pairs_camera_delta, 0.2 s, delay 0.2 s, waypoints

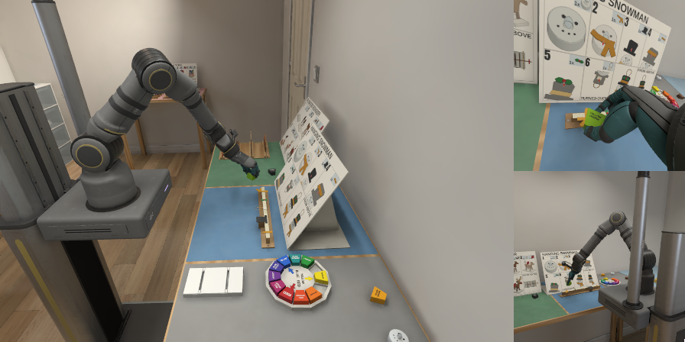R -19 12 1046, 18 65 74, 82 32 -48, 16, tips 13 19 104, 13 57 105, 5 37 55. Base. Camera 1386, -2 -88 -47

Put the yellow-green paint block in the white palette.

position x=-4 y=+39 z=-103 rotation rx=+4.4 ry=-27.7 rz=-8.7 grip=-14 thumb thumb_x=+1 thumb_y=+13 thumb_z=-3 index index_x=+1 index_y=-13 index_z=-3 middle middle_x=+0 middle_y=+1 middle_z=-2 | base forward=+0 left=+0 turn_left=+0.0
